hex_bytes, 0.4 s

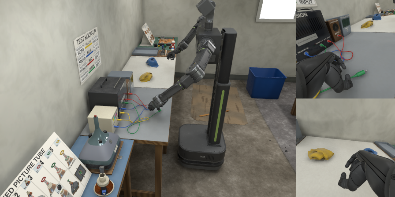R 209 749 2167, -29 89 -37, -79 0 61, 9, tips 15 24 91, 15 54 92, 6 37 62, -8 33 55, -18 32 51. L 49 873 1425, 30 88 36, 76 0 -64, 8, tips 14 -24 91, 15 -54 92, 6 -37 62, -9 -34 56, -18 -33 50. Base. Camera 911, -1 48 88, 100 1 0

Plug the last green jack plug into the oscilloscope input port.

800800800800800800E3280080080080080080080080080080080080080080080082180584A800800800E47800800800800800800800800800800800800800800800800800800
